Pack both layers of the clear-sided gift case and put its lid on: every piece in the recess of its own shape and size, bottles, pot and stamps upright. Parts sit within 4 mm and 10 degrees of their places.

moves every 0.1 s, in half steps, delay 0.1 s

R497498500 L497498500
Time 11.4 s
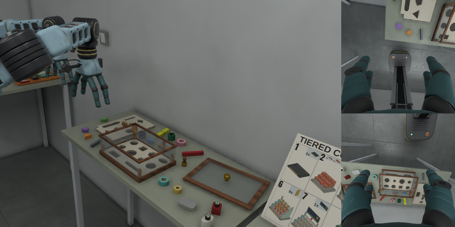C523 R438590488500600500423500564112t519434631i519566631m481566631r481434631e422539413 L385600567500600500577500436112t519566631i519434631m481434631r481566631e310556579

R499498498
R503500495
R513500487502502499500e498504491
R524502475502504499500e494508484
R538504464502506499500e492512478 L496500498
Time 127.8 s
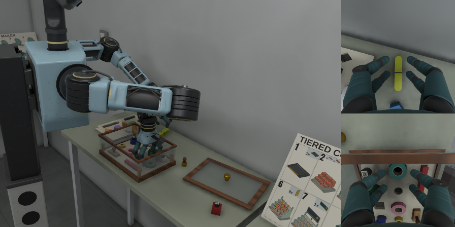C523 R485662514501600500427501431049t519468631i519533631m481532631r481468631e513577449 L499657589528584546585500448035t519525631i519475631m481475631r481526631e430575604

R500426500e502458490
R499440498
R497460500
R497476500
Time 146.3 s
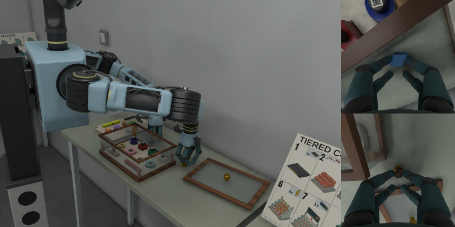C523 R526666516500600500576500565012t518486631i519514631m481509629r481490629e512579447 L489670566500600500481500598023t519520631i519480630m481484629r481515629e426591603

R499486498i500490497 L497488500t500493498i500510497m500506498r500494498
R497472500 L497472500m500503499r500497499
R497456500t500506498 L499458498
R497438500 L497440500
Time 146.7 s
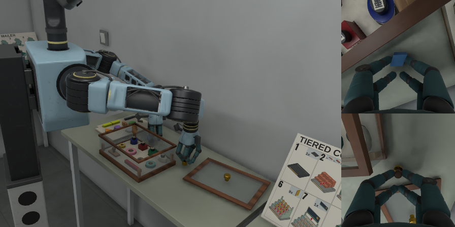C523 R526663516500600500576500565011t518486631i519514631m481507628r481492629e513577446 L489667566500600500481500598023t519519630i519480630m481489628r481510628e426589604

R497424500 L495430504
R499404498 L489432530500504500500e482460522
R494390499 L477448563498510501500e460466533
R468386503 L465466599498516501500
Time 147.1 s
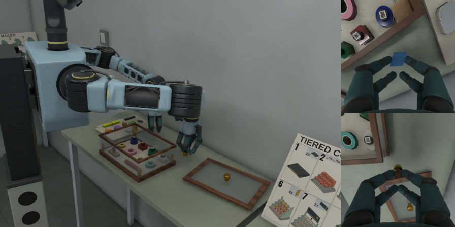C523 R526648516500600500576500565011t518486631i519514631m481507628r481492629e513571443 L488656570500600500483500598022t519519630i519480630m481489628r481510628e423583608

R437400505500498500500 L457482621498518501500
R397434507498496501500 L453496635500520500500
R370474509498494501500 L449506640503520500500
R354510508 L451516639503520500500
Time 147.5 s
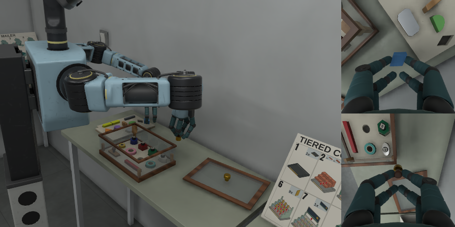C523 R512635517501600500575499566011t518486631i519514631m481507628r481492629e512565442 L481655591500600499494501600022t519519630i519480630m481489628r481510628e410581614

R351538508498494501500e501506543 L453522632501520502500
R360560509 L459530614500518500500e458498511
R374576508501496502500 L465536596500516500500e474502506
R401584506 L475536567e488506502
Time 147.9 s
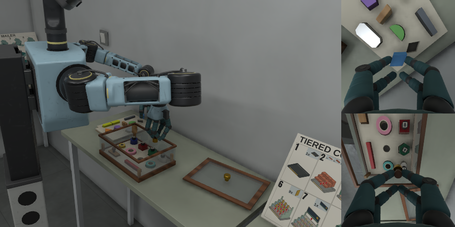C523 R490643519501600499573500568011t518487631i519514631m481507628r481492629e513567450 L474659612500600499504501600022t519519630i519480630m481489628r481510628e401581617

R429586502501498502500 L485536541503506500500
R458574499 L492526519
R477560498 L496516508
R490538498
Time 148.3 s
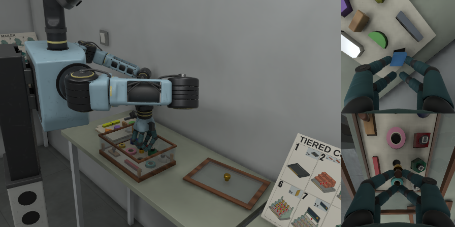C523 R481656520501600499573500569011t518487631i519514631m481507628r481492629e512574456 L472664617500600500507500600022t519519630i519480630m481489628r481510628e400582617

R495522497 L497502500
hold
R500504497
hold
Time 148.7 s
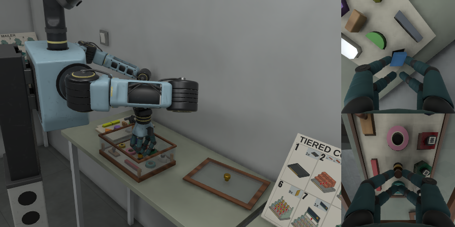C523 R480659519500600500572500569011t518487631i519514631m481507628r481492629e512575457 L472665618500600500507500600022t519519630i519480630m481489628r481510628e400583617

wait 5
L500498497
R499500496 L501498494
hold
hold
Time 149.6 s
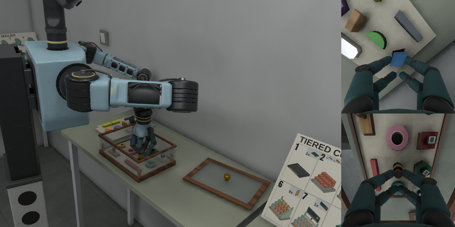C523 R480660519500600500572500569011t518487631i519514631m481507628r481492629e512575456 L472665617500600500507500600022t519519630i519480630m481489628r481510628e400583617

L499498498
R499498498
hold
R499500498 L498498501500490500500
R499502498 L498500504500470500500
R497506500 L498500504500464500500
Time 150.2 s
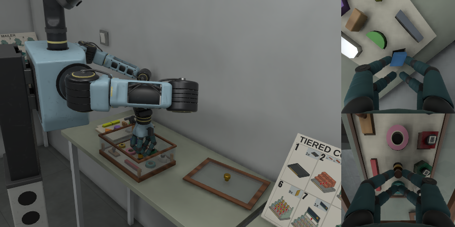C523 R480660519500600500572500569011t518487631i519514631m481507628r481492629e512576456 L472665618500600500502500600022t519519630i519480630m481489628r481510628e400583617

R497510500 L500502503500472500500
R499514498 L500504500
R497516497 L499508498
R497514497 L497510497
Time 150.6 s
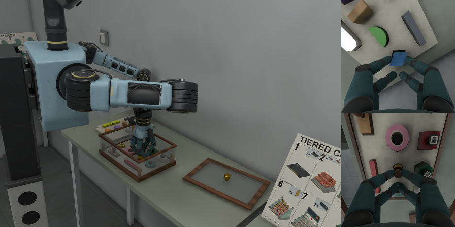C523 R480662520500600500572500569011t518487631i519514631m481507628r481492629e512577457 L472666619500600500489500599022t519519630i519480630m481489628r481510628e400583617

R497512497 L497512497
R500508497t500503499i500495498m500499499r500501499 L499510498
Rt500501500i500501500m500501500r500501500 L499508498t500495499i500511497
Rt500498500i500502500m500502500r500498500 L500504497t500497499i500505498
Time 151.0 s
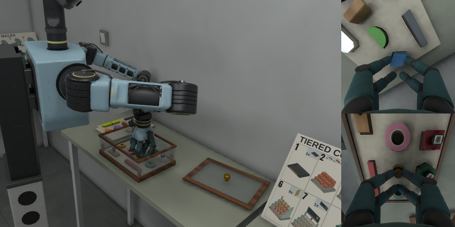C523 R480664519500600500572500569013t518486631i519515631m481507628r481492628e512578457 L472668619500600500489500599023t519519630i519481630m481489628r481510628e401584616

R499498498t500496500i500504500m500504500r500495500 Lt500499500i500499500
R499496498t500493500i500506500m500509501r500491501 Lt500502500i500498500m500498500r500502500
R499492498i500505500m500510502r500490502 L499496498t500504500i500496500m500495500r500505500
R499478498t500497500i500503500m500509502r500492502 L499494498t500508500i500493500m500489502r500512502
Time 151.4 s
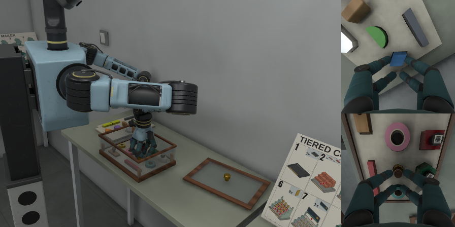C523 R480663520500600500572500569024t518480631i519520631m481514629r481485629e512578457 L472668618500600500489500599027t519521631i519478631m481488628r481512628e401584616

R500456497 L499490498t500506500i500495500m500488502r500513502
R499438496m500504501r500497501 L496482495502502499500m500489502r500511502
R497432497 L492470491500508497500
R497444497r500498500 L484460484500516497500m500495501r500504501
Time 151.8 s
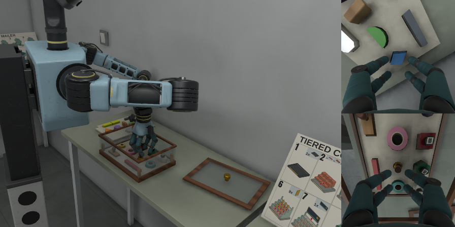C523 R480655519500600500572500569026t518479631i519521631m481520631r481480631e512573455 L472666618500600500491500600038t519527631i519473631m481475630r481525630e400583617

R499462498 L478460477499526496500
R499480498r500499500 L470464470499536496500t500490501i500510501m500509501r500492501
L465470464499544493500t500498500i500504500m500504500r500496500
L460476461499550493500t500497500i500503500m500503500r500497500
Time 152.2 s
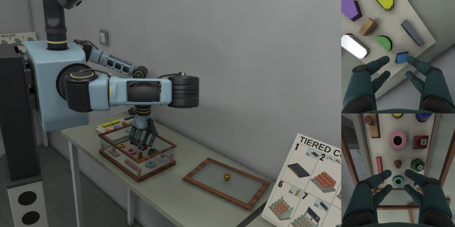C523 R480650519500600500572500569026t518479631i519521631m481521631r481479631e512571455 L468660614503600500509500600028t519522631i519478631m481478631r481522631e393581618

L455480454498556491500t500495500i500505500m500505500r500495500
L451484450496562493500t500495499i500506499m500505499r500495499
L448488447496566493500t500496500i500504500m500504500r500496500
R500498497 L448492447496566493500t500498499i500504499m500503499r500497499
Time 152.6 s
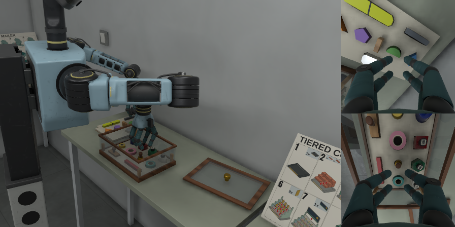C523 R480650520500600500572500569026t518479631i519521631m481521631r481479631e512571455 L460657607508600497541500591020t519518631i519483631m481482630r481518630e384579618

L452498451495560494500t500495499i500507498m500507498r500493498
L460502461495550494500t500499500i500502500m500501500r500499500
L470506470495536497500t500497500i500505499m500505499r500495499
L479508478496524498500t500502501i500496501m500497501r500503501
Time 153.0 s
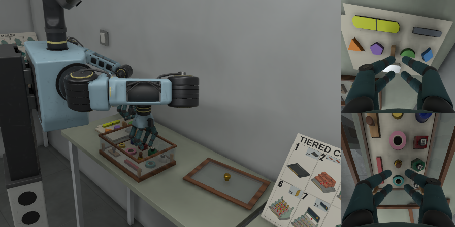C523 R480650519500600500572500569026t518479631i519521631m481521631r481479631e512571455 L453657600510599492567500574013t519515630i519487630m481486630r481514630e377578618

L489506486497516500500i500496501m500497501r500503501
L492504491
Lm500498501r500502501
L496500495500502500500
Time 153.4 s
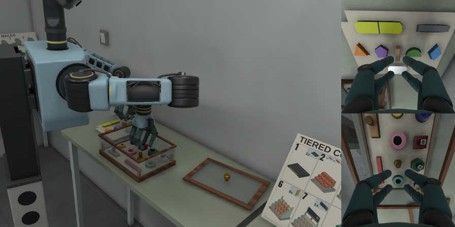C523 R480650520500600500572500569026t518479631i519521631m481521631r481479631e512571455 L452658598509599490572500569018t519517631i519483631m481483631r481516631e376578618

hold
hold
L500498497
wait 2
R502480496t500494500i500505500m500506500r500494500 L500508497
R512462493500504500500 L500516497
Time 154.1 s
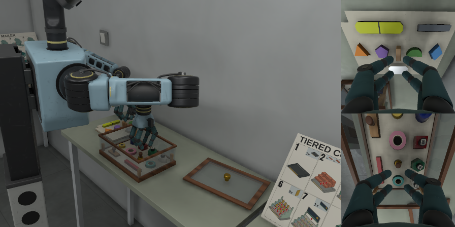C523 R480650519500600500572500569026t518479631i519521631m481521631r481479631e512571455 L452658598509599490573500569018t519517631i519483631m481483631r481517631e376578618

R540452483500512500500 L497526497
R573458469500524500500r500498500 L497528497
R608470455500534500500 L499528498
R633482445500540500500 L500524497t500495500i500504500m500505500r500495500
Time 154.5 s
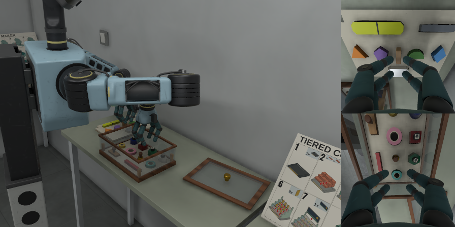C523 R487643517500600500578500563036t518473631i519526631m481526631r481473631e513567445 L452663598509599490573500569018t519517631i519483631m481483631r481517631e377580618

R648492441500544500500 L500518497
R654500438500546500500 L499512498t500495500i500504500m500505500r500495500
R655506437500548500500 L499506498t500500499i500504500m500505500r500496500
R655514437499548498500 Lt500496498i500505498m500506498r500494498
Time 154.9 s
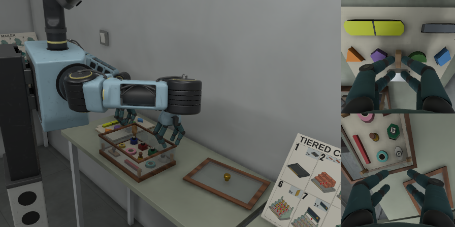C523 R512642508499600500591501542037t518473631i519526631m481526631r481473631e511568432 L452666598509599490573500569010t519513631i519487631m481488631r481512631e378581618

R654520438499548498500 Lt500488495i500517492m500517492r500483492
R652528440499546498500 Lt500480490i500527484m500525484r500474484
R649534439499546498500e504516507 Lt500480490i500528483m500523485r500476485
R644542442500544497500e507516521 Li500528484r500478486
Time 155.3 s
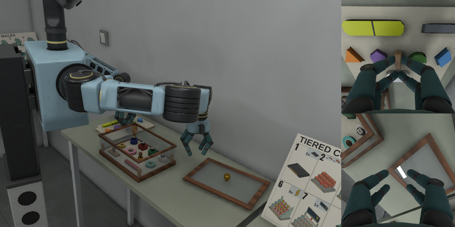C523 R537645498498600500599502516037t518473631i519526631m481527631r481473631e510571429 L452666598509599490573500569006t519511630i519489630m481495628r481505628e378581618

R626550448499538496500e507524533 L499494498t500482491e500492503
R604558459499532496500 L499490498e501492502
R571556473499522496500 L499474498e496488501
R543552483 L499456498e490486500
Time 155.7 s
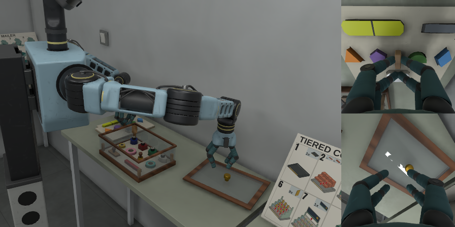C523 R558653490499600500600501494037t518473631i519526631m481527631r481473631e512575434 L452665598509599490573500569006t519511630i519489630m481495628r481505628e378580618

R521536491500506497500 L497434500e484480500
R507522496 L496414498
R502510499 L499396498
L501384492500504500500
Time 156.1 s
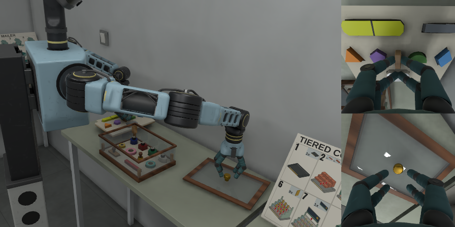C523 R562660488499600500600501490037t518473631i519526631m481527631r481473631e512577436 L452655598509599490573500569006t519511630i519489630m481495628r481505628e374576617

R499502498 L508390465500522500500i500527484m500521487r500479487
R499500498 L515404433500542500500
L524428403500560500500
L529448383500572500500
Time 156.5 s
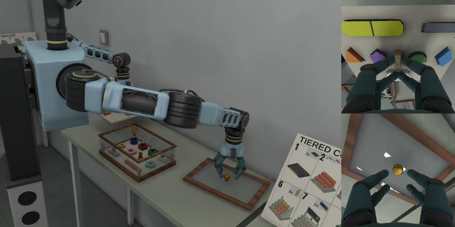C523 R562660488500600500600500490037t518473631i519526631m481527631r481473631e512578437 L453638592508599489581500558006t519511630i519489630m481495628r481505628e376574618

L531464377500578500500e602494507
L530474372500580500500e614496500
L531480371500580500500e623496492
L530486369500580500500e630500482
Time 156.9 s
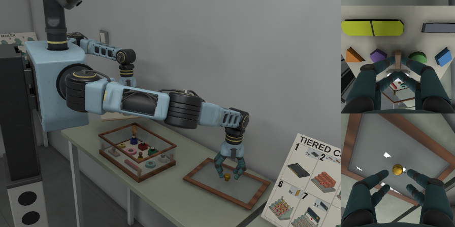C523 R562660488500600500600500490037t518473631i519526631m481527631r481473631e512578436 L458632572503599487598500518006t519511630i519489630m481495628r481505628e394573619

L531492368498580501500e638496470
L531496368498580501500e637498455
L533502370497582500500
L531504371499580498500
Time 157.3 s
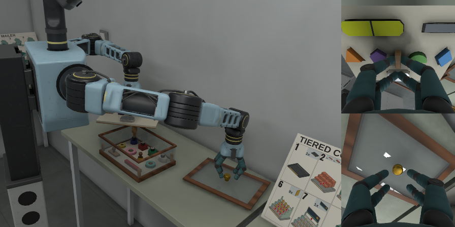C523 R562660488500600500600500490037t518473631i519526631m481527631r481473631e512577436 L464631550496599487596501473006t519511630i519489630m481495628r481505628e417573612

L529514378499576498500
L524522390499566498500
L518528418499550498500
L511532450499532498500
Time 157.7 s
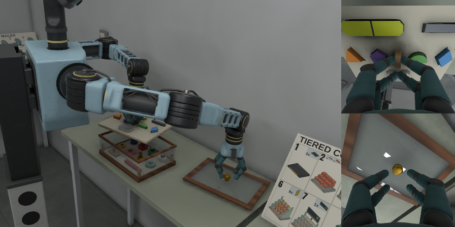C523 R562660488500600500600500490037t518473631i519526631m481527631r481473631e512577436 L469633531490599490576501435006t519511630i519489630m481495628r481505628e435575600

L505526475499516498500t500483492
L500518490
L499508496499502498500
hold
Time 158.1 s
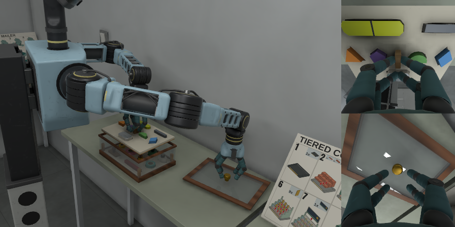C523 R562660488500600500600500490037t518473631i519526631m481527631r481473631e512577437 L470638526489599491569501428006t519511630i519489630m481495628r481505628e437577597

hold
hold
hold
hold
